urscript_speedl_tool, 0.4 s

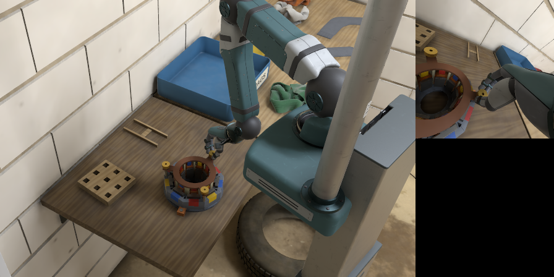R 72 1113 1114, -13 99 -4, -44 -2 90, 16, tips 17 33 124, 24 63 125, 7 65 124. Base. Camera 1214, 3 68 73, 100 -5 0

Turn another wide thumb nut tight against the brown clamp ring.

speedl(in_tool([-0.001, 0.001, -0.002, -0.04, 0.18, 0.25]), a=5)
rq_move(252)
set_thumb([-0.004, -0.001, 0.000])
set_index([0.000, 0.000, 0.000])
set_middle([0.000, 0.000, 0.000])
set_base([0.000, 0.000, 0.000])
